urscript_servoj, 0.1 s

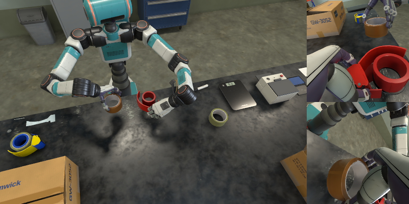R joints 86 33 -50 89 112 -103 -97, 524 -77 146, 31 31 -90, -86 49 -13, 92, tips 15 -5 123, 21 103 118, 3 101 123, -12 97 119, -28 96 101. L joints 87 30 -53 57 109 -100 -30, 599 137 113, -45 -15 -88, -32 95 0, 50, tips 15 -14 123, 21 -79 123, 4 -80 123, -12 -74 119, -28 -75 108. Torso joints 284. Camera 1098 -21 946, -54 16 -83, 26 97 2
servoj([1.4952, 0.5696, -0.8715, 1.5561, 1.9618, -1.8004, -1.6890]) # right
rq_move(4) # right
set_thumb([0.015, -0.005, 0.123]) # right
set_index([0.021, 0.103, 0.118]) # right
set_middle([0.003, 0.101, 0.123]) # right
set_ring([-0.012, 0.097, 0.119]) # right
set_little([-0.028, 0.096, 0.101]) # right
servoj([1.5267, 0.5198, -0.9328, 0.9971, 1.9107, -1.7428, -0.5170]) # left
rq_move(117) # left
set_thumb([0.015, -0.014, 0.123]) # left
set_index([0.021, -0.079, 0.123]) # left
set_middle([0.004, -0.080, 0.123]) # left
set_ring([-0.012, -0.074, 0.119]) # left
set_little([-0.028, -0.075, 0.108]) # left
set_torso([0.284])

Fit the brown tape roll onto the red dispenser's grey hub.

servoj([1.6242, 0.5041, -0.9600, 1.4775, 2.0612, -1.8101, -1.7348]) # right
rq_move(43) # right
set_thumb([0.015, 0.037, 0.120]) # right
set_index([0.020, 0.085, 0.122]) # right
set_middle([0.004, 0.081, 0.123]) # right
set_little([-0.028, 0.096, 0.102]) # right
servoj([1.5353, 0.5244, -0.9297, 0.9999, 1.9129, -1.7457, -0.5045]) # left
rq_move(157) # left
set_thumb([0.018, -0.052, 0.109]) # left
set_index([0.021, -0.056, 0.119]) # left
set_middle([0.005, -0.064, 0.119]) # left
set_ring([-0.012, -0.068, 0.119]) # left
set_torso([0.283])
